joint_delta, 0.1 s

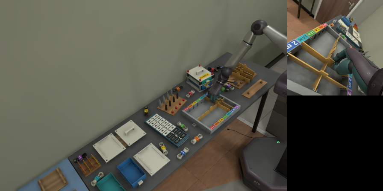R joints 2 74 30 92 47 17 -131, 463 293 50, 1 8 -100, -3 100 8, 0, tips 15 42 124, 24 54 125, 7 54 125, -10 43 56, -22 42 51. Torso joints 827. Base. Camera -277 1386 1298, 63 -41 -66, -63 -77 -12

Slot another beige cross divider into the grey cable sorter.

R502514503494497493492500t505537478i495480490m497481489r500500500l500500500 B500500500
